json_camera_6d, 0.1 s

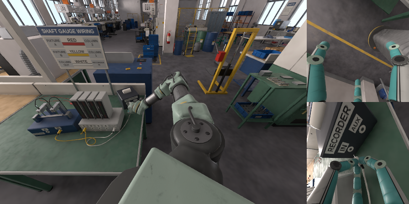R -191 53 869, -44 7 90, 35 93 10, 5, tips 0 -7 144, 11 4 146, -12 5 146. L -502 355 32, 0 77 64, 50 -56 66, 142, tips 0 82 147, 71 -41 147, -71 -41 147. Base. Head -60 40. Camera 653, 0 -77 -64
{"right": {"position": [-0.191, 0.053, 0.869], "rotation": [0.826, -0.361, 0.434, 0.353, 0.930, 0.101], "gripper": 0.005, "thumb": [0.000, -0.007, 0.144], "index": [0.011, 0.004, 0.146], "middle": [-0.012, 0.005, 0.146]}, "left": {"position": [-0.502, 0.355, 0.032], "rotation": [-0.866, -0.323, 0.383, 0.501, -0.555, 0.664], "gripper": 0.142, "thumb": [0.000, 0.082, 0.147], "index": [0.071, -0.041, 0.147], "middle": [-0.071, -0.041, 0.147]}, "base": [0.000, 0.000, 0.000], "head": [-1.046, 0.698]}

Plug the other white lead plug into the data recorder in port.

{"right": {"position": [-0.193, 0.051, 0.871], "rotation": [0.830, -0.354, 0.430, 0.342, 0.933, 0.108], "gripper": 0.000, "thumb": [0.000, -0.007, 0.144], "index": [0.005, 0.003, 0.143], "middle": [-0.006, 0.003, 0.143]}, "left": {"position": [-0.502, 0.355, 0.032], "rotation": [-0.866, -0.323, 0.383, 0.501, -0.556, 0.663], "gripper": 0.142, "thumb": [0.000, 0.082, 0.147], "index": [0.071, -0.041, 0.147], "middle": [-0.071, -0.041, 0.147]}, "base": [0.000, 0.000, 0.000], "head": [-1.045, 0.698]}
